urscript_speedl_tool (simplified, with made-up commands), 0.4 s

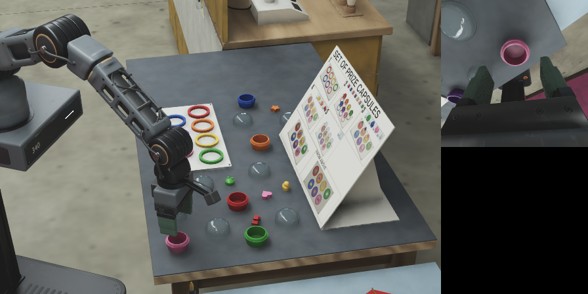R -120 1008 1261, 1 100 -1, -36 0 -93, 72. Base. Camera 1084, -1 55 84, 100 2 0

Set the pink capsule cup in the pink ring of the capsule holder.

speedl(in_tool([-0.004, 0.004, 0.088, 0.00, 0.00, 0.00]), a=5)
rq_move(60)
set_base([0.000, 0.000, 0.000])
